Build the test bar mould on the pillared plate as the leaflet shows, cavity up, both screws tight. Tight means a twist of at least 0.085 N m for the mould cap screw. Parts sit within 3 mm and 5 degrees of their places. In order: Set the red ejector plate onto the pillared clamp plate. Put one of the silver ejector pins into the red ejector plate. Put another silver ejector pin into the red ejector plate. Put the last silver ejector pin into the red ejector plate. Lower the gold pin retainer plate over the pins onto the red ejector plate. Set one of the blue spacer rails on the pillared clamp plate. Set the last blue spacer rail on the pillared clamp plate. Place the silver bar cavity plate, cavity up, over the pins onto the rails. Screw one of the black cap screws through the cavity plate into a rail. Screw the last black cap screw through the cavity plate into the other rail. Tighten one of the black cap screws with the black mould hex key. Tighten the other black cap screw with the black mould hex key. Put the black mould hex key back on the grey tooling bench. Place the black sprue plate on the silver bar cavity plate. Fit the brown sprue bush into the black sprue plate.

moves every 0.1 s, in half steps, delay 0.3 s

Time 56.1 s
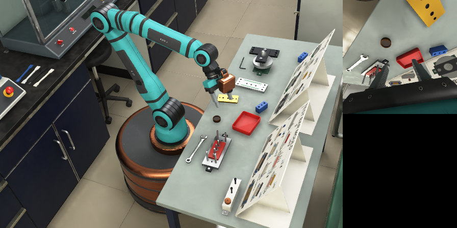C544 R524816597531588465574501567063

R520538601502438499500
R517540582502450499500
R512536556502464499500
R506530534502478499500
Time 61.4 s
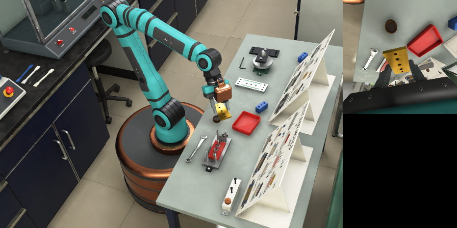C544 R517812571512589456597499524048

R468514393498568502500
R472524402498562500500
R475536421498552500500
R481544441498538500500
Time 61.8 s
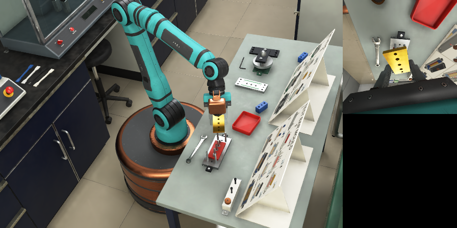C544 R512812552493589455599500484048

R489542466500524500500
R493536483
R498520494
hold
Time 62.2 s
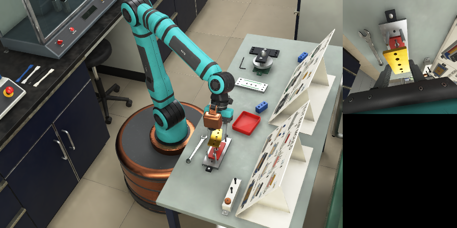C544 R509819541482589457592500460048

hold
hold
hold
hold
